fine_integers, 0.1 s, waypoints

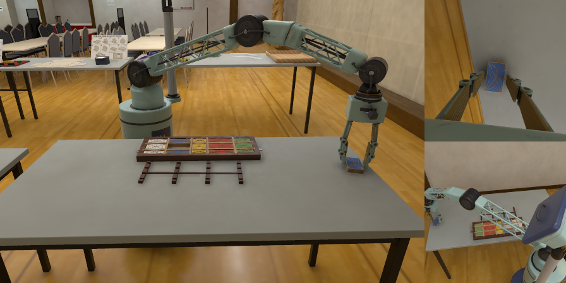R 1071 239 38, 0 0 -100, -86 -51 0, 70. Base. Camera 1429 -899 585, -65 64 -41, 71 71 0
107094,23934,3827,27304,-15493,24,7024,0,0,0

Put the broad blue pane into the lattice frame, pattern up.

107101,23929,3920,27276,-15570,37,4520,-36,-45,-1
